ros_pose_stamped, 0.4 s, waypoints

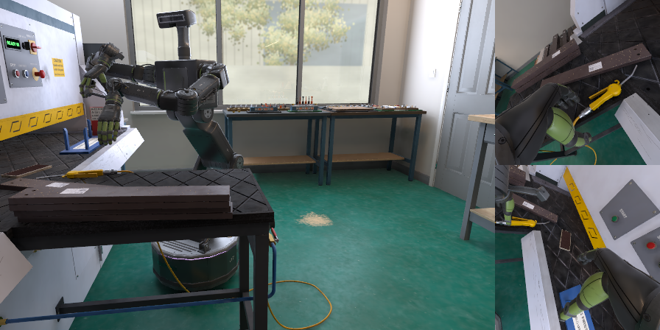R 386 -228 288, -1 0 -100, 100 -9 -1, 96, tips 15 -12 123, 24 105 124, 6 106 125, -10 40 66, -22 39 60. L 566 47 129, 6 -8 -100, -78 -62 1, 66, tips 15 -6 125, 21 -88 126, 4 -88 125, -12 -88 122, -28 -90 109. Base. Camera 1365 1160 359, -83 -49 -26, -51 86 0
right_pose: {position: {x: 0.3865, y: -0.2276, z: 0.2878}, orientation: {x: -0.737, y: -0.676, z: 0.004, w: 0.003}}
right_gripper: {position: 0.0960}
right_thumb: {thumb_x: 0.0151, thumb_y: -0.0123, thumb_z: 0.1230}
right_index: {index_x: 0.0240, index_y: 0.1054, index_z: 0.1243}
right_middle: {middle_x: 0.0059, middle_y: 0.1063, middle_z: 0.1253}
right_ring: {ring_x: -0.0101, ring_y: 0.0400, ring_z: 0.0660}
right_little: {little_x: -0.0216, little_y: 0.0393, little_z: 0.0599}
left_pose: {position: {x: 0.5661, y: 0.0475, z: 0.1288}, orientation: {x: 0.900, y: -0.434, z: 0.043, w: 0.025}}
left_gripper: {position: 0.0663}
left_thumb: {thumb_x: 0.0148, thumb_y: -0.0064, thumb_z: 0.1247}
left_index: {index_x: 0.0210, index_y: -0.0876, index_z: 0.1257}
left_middle: {middle_x: 0.0041, middle_y: -0.0878, middle_z: 0.1253}
left_ring: {ring_x: -0.0124, ring_y: -0.0882, ring_z: 0.1216}
left_little: {little_x: -0.0279, little_y: -0.0897, little_z: 0.1091}
base: {forward: 0.0000, left: 0.0000, turn_left: 0.000}

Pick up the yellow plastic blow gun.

right_pose: {position: {x: 0.3872, y: -0.2274, z: 0.2877}, orientation: {x: -0.737, y: -0.676, z: 0.005, w: 0.003}}
right_thumb: {thumb_x: 0.0149, thumb_y: -0.0120, thumb_z: 0.1231}
right_index: {index_x: 0.0236, index_y: 0.1055, index_z: 0.1243}
right_middle: {middle_x: 0.0054, middle_y: 0.1063, middle_z: 0.1253}
right_ring: {ring_x: -0.0102, ring_y: 0.0401, ring_z: 0.0660}
right_little: {little_x: -0.0213, little_y: 0.0394, little_z: 0.0599}
left_pose: {position: {x: 0.5666, y: 0.0478, z: 0.1285}, orientation: {x: 0.900, y: -0.434, z: 0.044, w: 0.025}}
left_gripper: {position: 0.0664}
left_thumb: {thumb_x: 0.0152, thumb_y: -0.0061, thumb_z: 0.1249}
left_index: {index_x: 0.0209, index_y: -0.0878, index_z: 0.1257}
left_middle: {middle_x: 0.0041, middle_y: -0.0881, middle_z: 0.1253}
left_ring: {ring_x: -0.0124, ring_y: -0.0880, ring_z: 0.1216}
left_little: {little_x: -0.0279, little_y: -0.0898, little_z: 0.1093}
base: {forward: 0.0517, left: -0.0370, turn_left: 0.015}
